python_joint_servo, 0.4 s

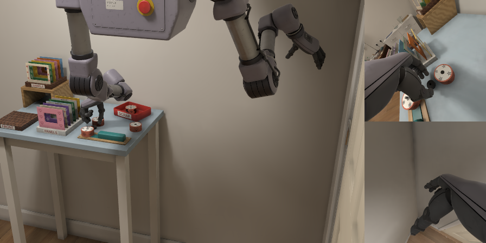R joints 13 19 106 -10 -91 91, 535 -443 341, 46 15 -87, 13 -99 -10, 96, tips 15 -12 123, 26 105 124, 5 106 125, -16 106 122, -40 102 103. L joints 0 0 71 -38 -74 102, 378 380 40, 0 0 -100, 0 -100 0, 36, tips 15 -21 124, 23 -72 125, 5 -72 125, -11 -40 66, -27 -38 60. Torso joints 781. Base. Camera -1211 -495 816, 88 27 -40, 29 -96 1
right.servo_j([0.235, 0.328, 1.855, -0.177, -1.592, 1.589])
right.gripper.move(0.096)
right.move_thumb(0.015, -0.012, 0.123)
right.move_index(0.026, 0.105, 0.124)
right.move_middle(0.005, 0.106, 0.125)
right.move_ring(-0.016, 0.106, 0.122)
right.move_little(-0.040, 0.102, 0.103)
left.servo_j([-0.008, 0.007, 1.241, -0.671, -1.300, 1.777])
left.gripper.move(0.036)
left.move_thumb(0.015, -0.021, 0.124)
left.move_index(0.023, -0.072, 0.125)
left.move_middle(0.005, -0.072, 0.125)
left.move_ring(-0.011, -0.040, 0.066)
left.move_little(-0.027, -0.038, 0.060)
torso.move(0.781)
base.move(0.000, 0.000, 0.000)

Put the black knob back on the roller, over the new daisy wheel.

left.servo_j([0.019, 0.006, 1.136, -0.679, -1.242, 1.823])
left.gripper.move(0.025)
left.move_thumb(0.015, -0.027, 0.124)
left.move_index(0.023, -0.069, 0.125)
left.move_middle(0.005, -0.069, 0.125)
left.move_ring(-0.011, -0.040, 0.065)
left.move_little(-0.027, -0.038, 0.059)
